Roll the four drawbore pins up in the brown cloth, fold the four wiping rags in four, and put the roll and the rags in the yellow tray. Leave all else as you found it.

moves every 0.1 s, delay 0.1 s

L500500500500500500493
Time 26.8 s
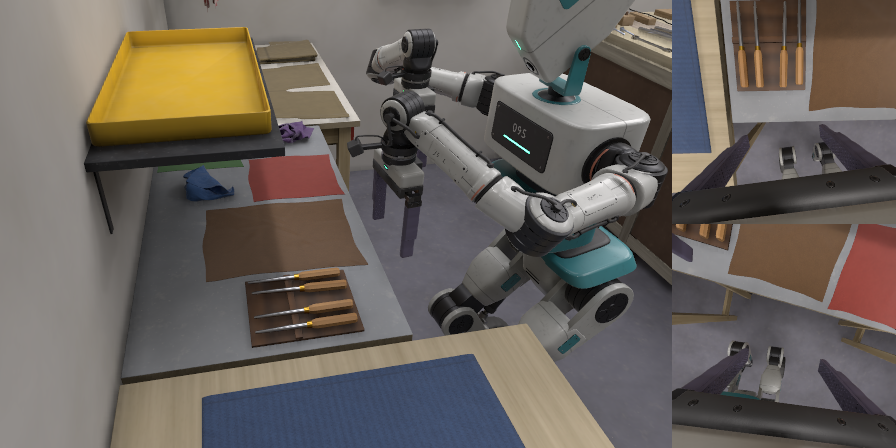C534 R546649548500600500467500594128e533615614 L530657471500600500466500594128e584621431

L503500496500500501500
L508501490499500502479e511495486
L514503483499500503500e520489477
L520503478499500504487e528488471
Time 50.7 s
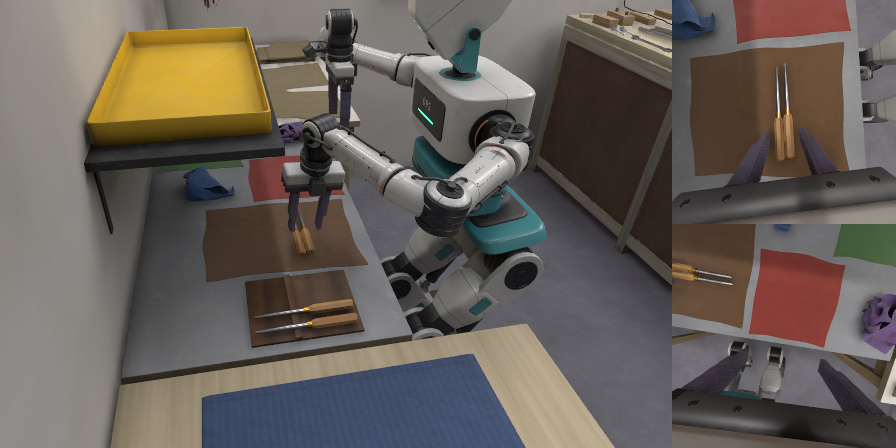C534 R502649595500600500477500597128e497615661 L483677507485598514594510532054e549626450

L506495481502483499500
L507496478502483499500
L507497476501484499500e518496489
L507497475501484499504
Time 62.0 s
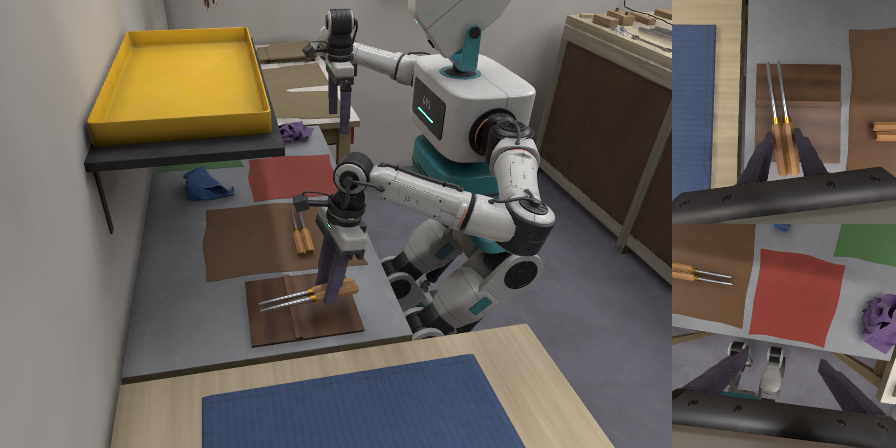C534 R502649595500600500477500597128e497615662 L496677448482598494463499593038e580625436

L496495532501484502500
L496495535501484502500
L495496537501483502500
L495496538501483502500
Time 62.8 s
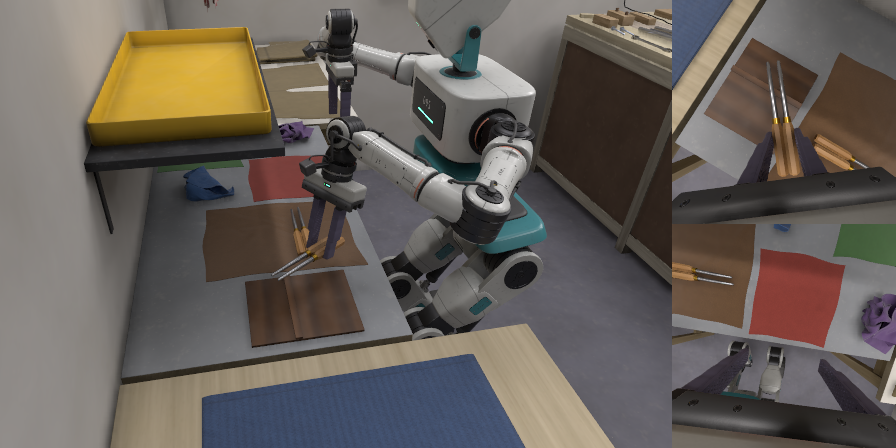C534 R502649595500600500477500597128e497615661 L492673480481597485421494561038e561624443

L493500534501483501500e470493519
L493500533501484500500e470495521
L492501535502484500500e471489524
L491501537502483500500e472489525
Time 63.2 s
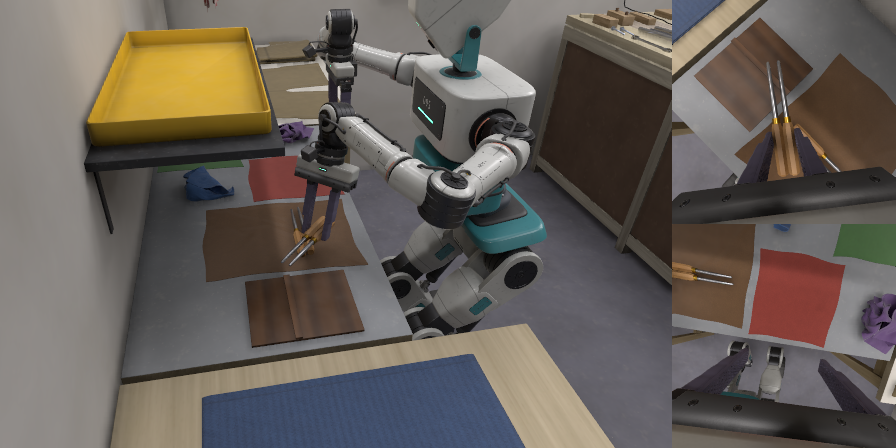C534 R502649595500600500477500597128e497615661 L489673495484597481408492539038e548622451

L491502538502484500500e473490527
L490504538502484500500e475488529
L490505536502484500500e477491530
L490504533502484500500e480497528
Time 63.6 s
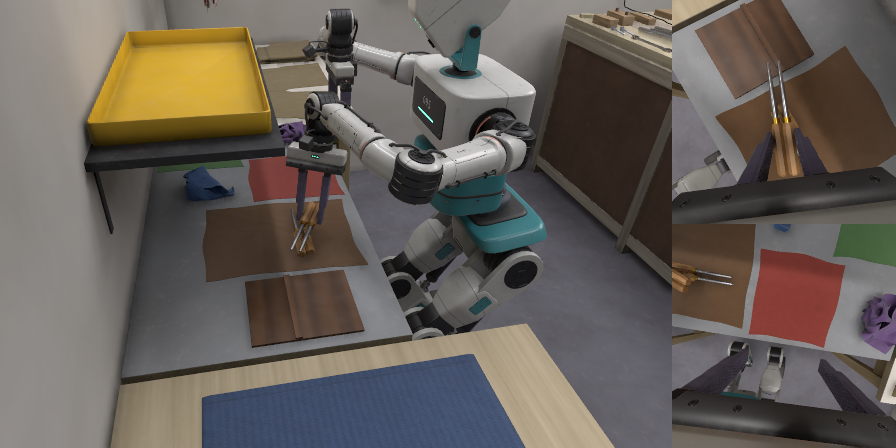C534 R502649595500600500477500597128e497615662 L485674511489597480401492515038e536616463

L492504528502484500500e482501527
L493506523502484500500e487502521
L495507516502486500500
L497506510501488500500
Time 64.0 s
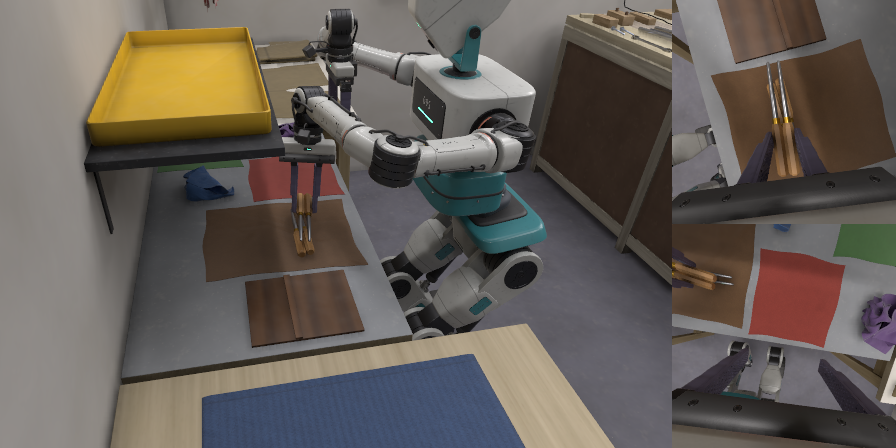C534 R502649595500600500477500597128e497615662 L481677524495598481401493490038e528616475

L498508506
L498510504500498500500
L499512502
L499513502
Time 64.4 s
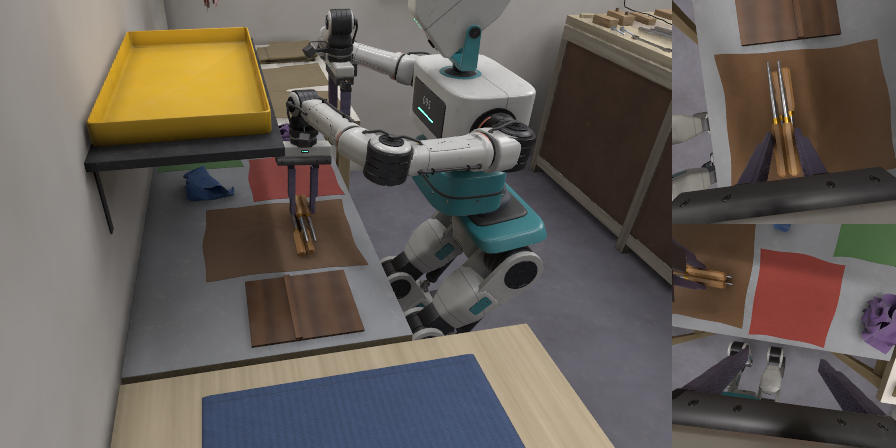C534 R502649595500600500477500597128e497615662 L480680527497598481403493479038e526618479

L499510501
L499507500
hold
L501501500
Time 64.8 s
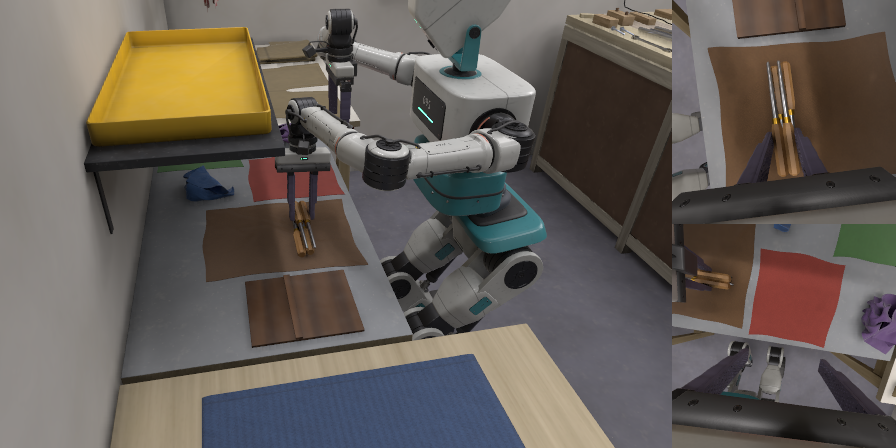C534 R502649595500600500477500597128e497615662 L480685527497598481403493478038e525621479

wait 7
L500499500500500500507
hold
L500500500500500500510
hold
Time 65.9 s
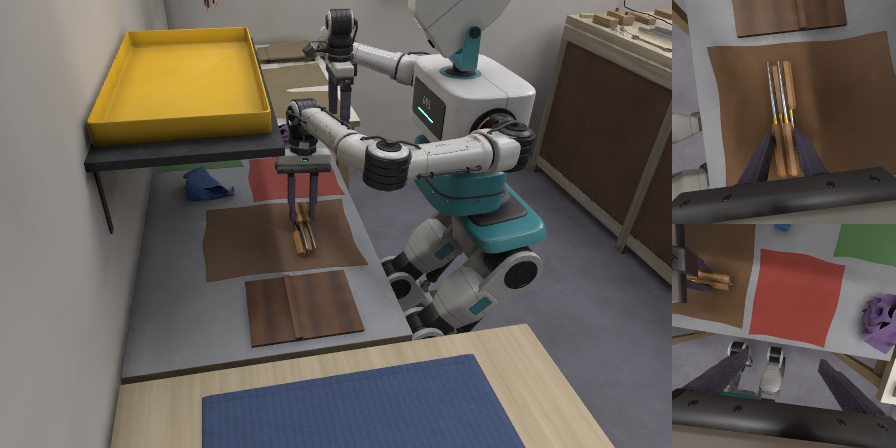C534 R502649595500600500477500597128e497615662 L480685527497598481403493478038e525621479

L500500500500500500506
hold
hold
hold
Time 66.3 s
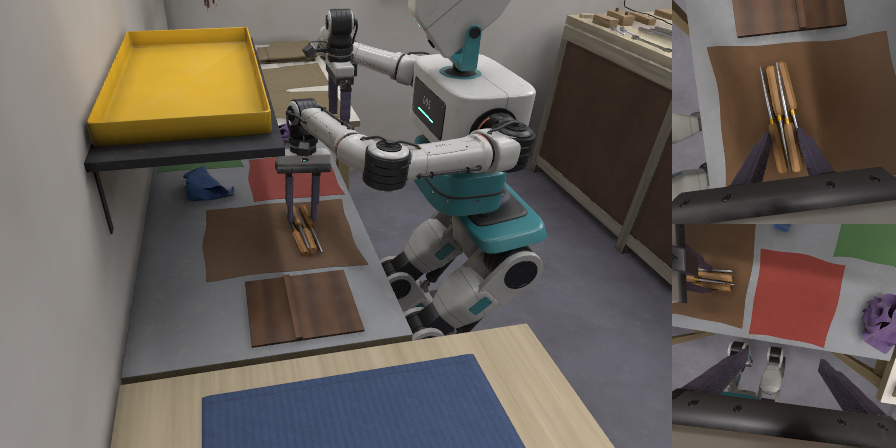C534 R502649595500600500477500597128e497615662 L480685527497598481403493478048e525621479

L500500500500500500505
hold
hold
hold
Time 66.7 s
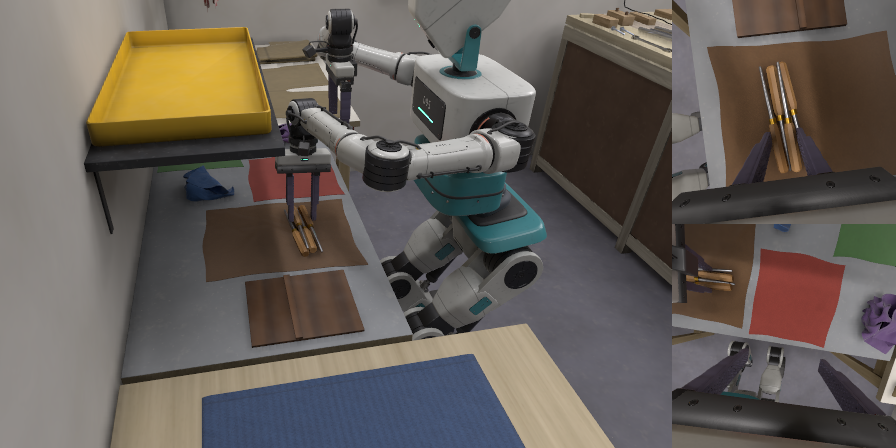C534 R502649595500600500477500597128e497615662 L480685527497598481403493478046e525621479

hold
hold
hold
R500501499 L500494501
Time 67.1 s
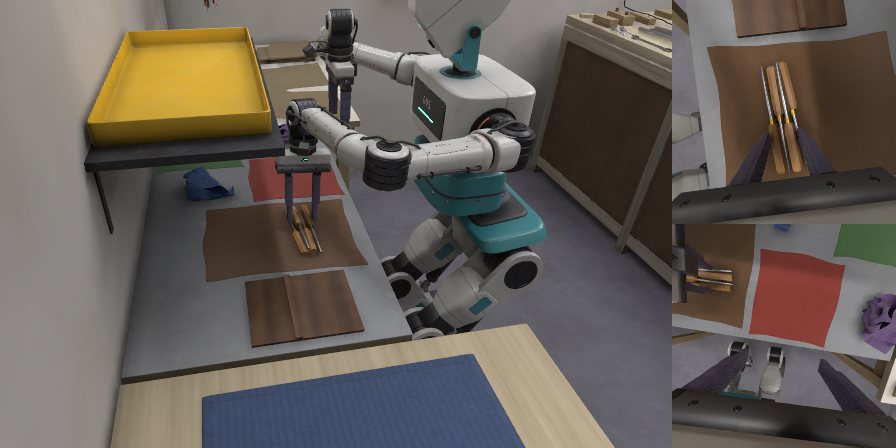C534 R502649595500600500477500597128e497615662 L480685527497598481403493478051e525621479

R500502498500500500494e501496500 L500487502
R500504496e502493502 L500481502
R499504495500500500489e501494500 L501480501500501500500
R499505494500500501500e500495498 L502484501500503501500
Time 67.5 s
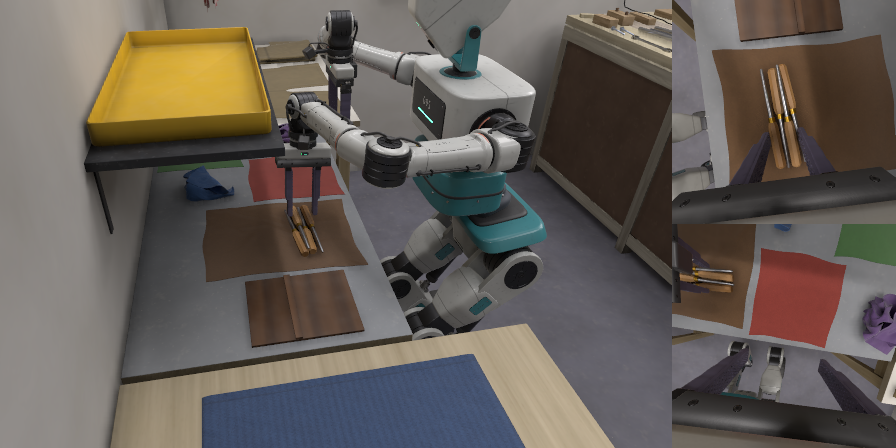C534 R502650594500600500477500597128e498614662 L480682528497598481403493478051e525619479

R499506492499500502494e500496499 L503489499500506501500
R499507491499500503500e500496499 L504493495500511501500
R498508490499500504493e500494497 L507495492501516502497
R497509488499501504500e501490497 L510496487501517502500
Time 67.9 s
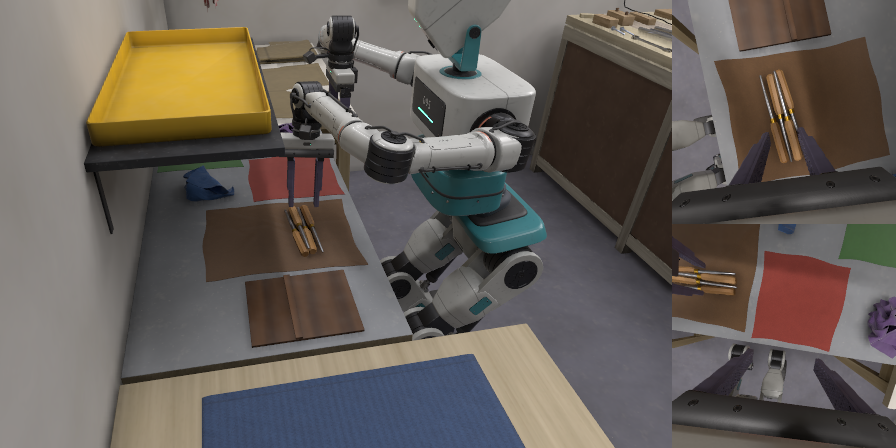C534 R502653591497600500477500597111e497612661 L481675527494598482401492488051e527616477

R497509487499501504493e501488496 L513497483500517502500
R497510487499500505500e498495493 L515498481500517502500
R497511486498500505494e497499491 L516498479501517502500
R497511485498500504500 L517498478501517501500
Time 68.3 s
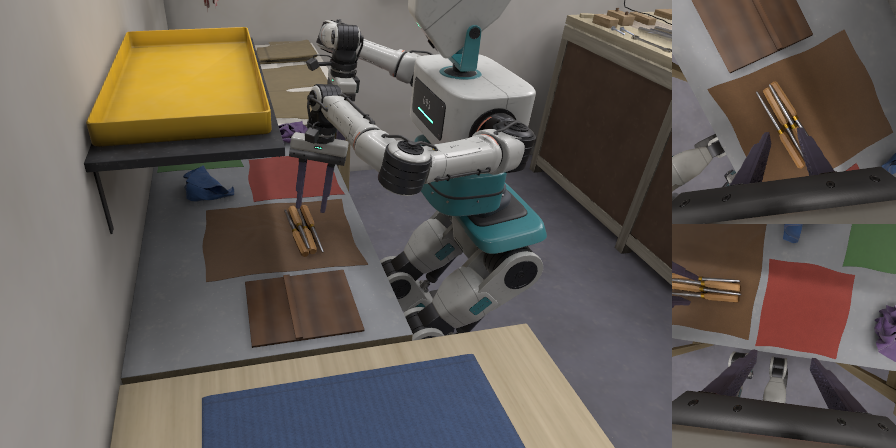C534 R501657585490600499478499598097e497608658 L487673521486598485402488515048e534616466

R497511484499500504493 L517499478500518501500
R498512484499501504500 L517499480500518502500
R499512484499501505493 L516499482500517502497
R499511484499500505500 L515499485499516501500
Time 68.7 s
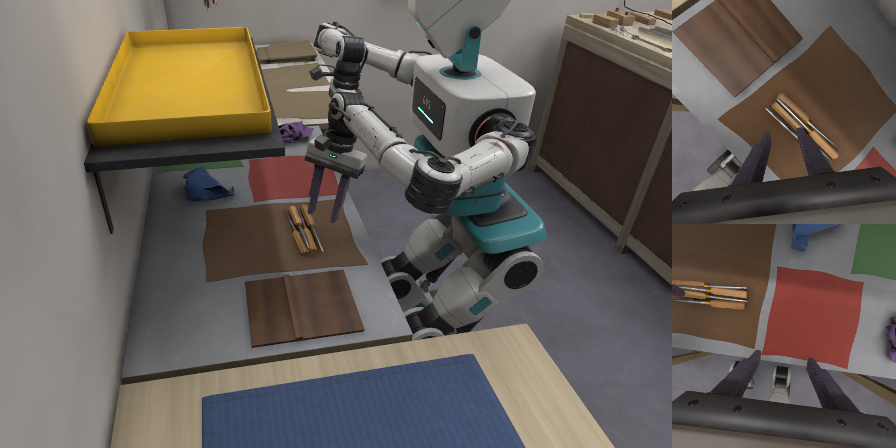C534 R499662578484599497479500598084e495609653 L494673511479597491410484541048e546618453

R499512484499500504493 L513501487498517501500
R499512484499500503500 L512502489497517501500
R499513483499500503494 L512503489495516500500e516500490
R500513483499500503500 L511505490494516500500e514499492
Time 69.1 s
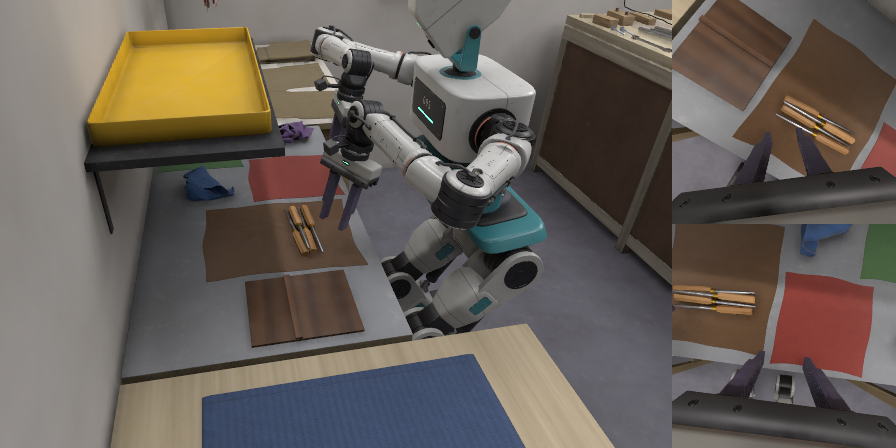C534 R499667572479598496479499598070e493610646 L500673506475597494422483560045e556619446

R501514483499500503493 L510506490494516501497e515501492
R501514482499500503500 L511508491495517501500
R501514482499500503493 L511509491495517501500
R501514481499500503500 L510510492494516501500
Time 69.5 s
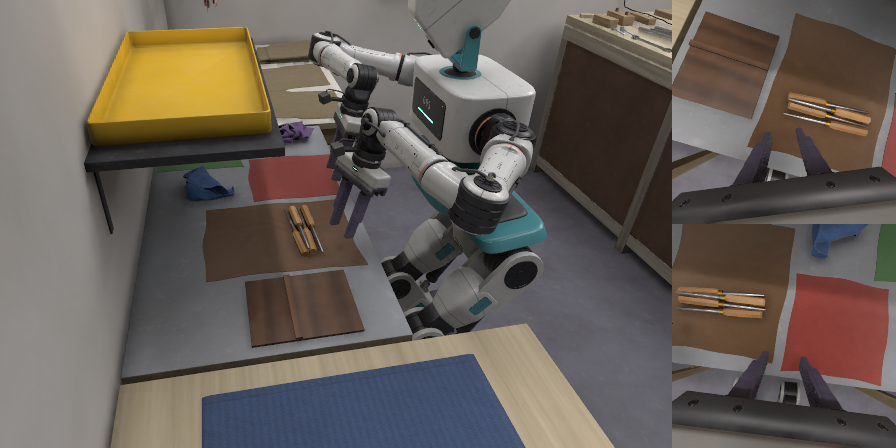C534 R499673563474596495479499598057e491611637 L505676501472596493443489581045e563620442

R501515481499500503493 L510511493494516501500
R501516480499500504500 L510512494495516501500
R501515481499500504497 L509512495495516501500
R502512485 L507511496496513500500
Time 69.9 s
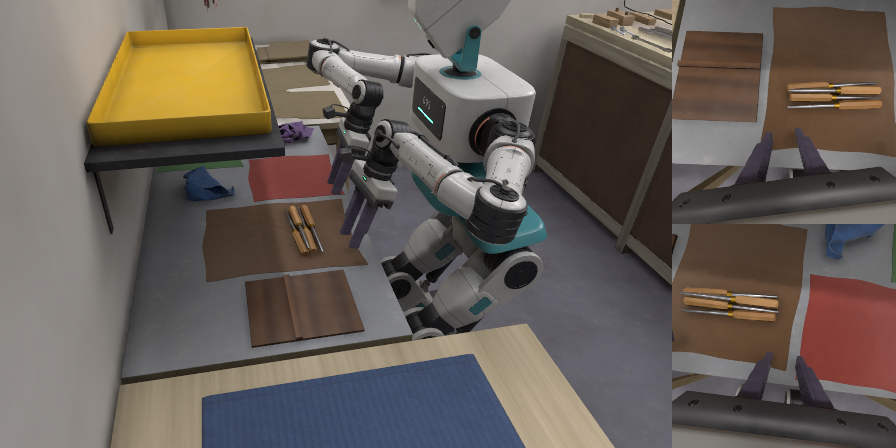C534 R500679556470595494479499598043e491614628 L509680498468595492462495592042e570623439

R501508490499499501500 L505507498497509500500
R500504494 L502503499
L501501500
L500501500500500500500
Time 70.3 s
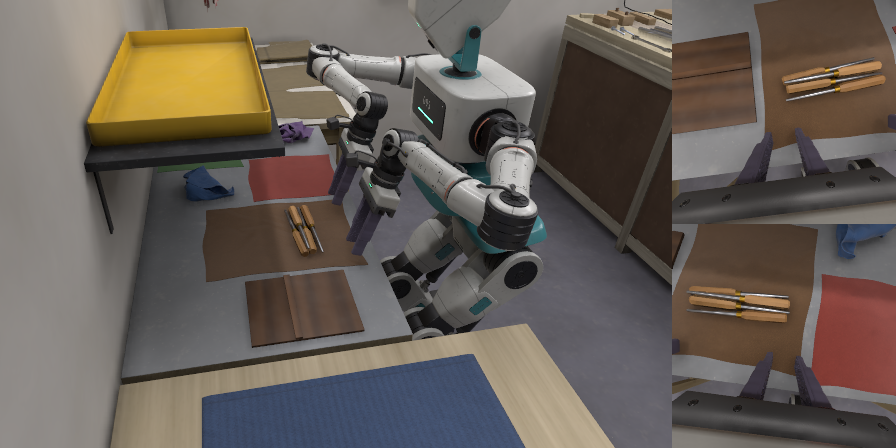C534 R500684550467594493479500598040e491616623 L512684497466594493479500598042e574624438

hold
hold
R500501500 L500501500
R500503500 L499503500
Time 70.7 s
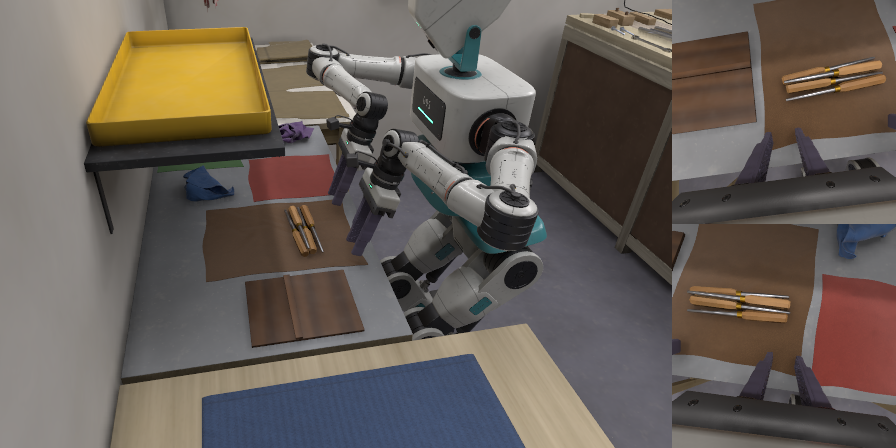C534 R500684550467594493478500598040e491616623 L512684497466594493479500598042e574624438

R500505500 L499504500
R499506500 L498505500
R499506500 L498506500
R499505500 L499506500
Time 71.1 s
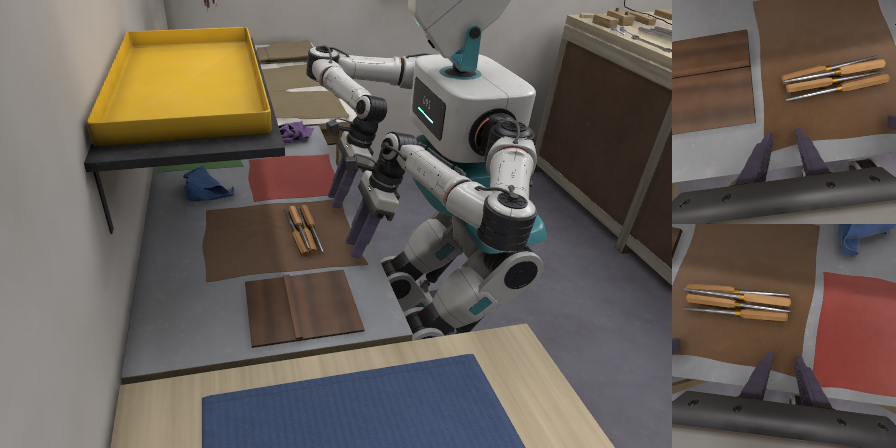C534 R500686550467594493478500598040e491617623 L511686497467594493479500598042e574625438

R499505500 L499506499
R499506500 L499506499
R499505500 L499505500
R500503500 L499503500500500500497
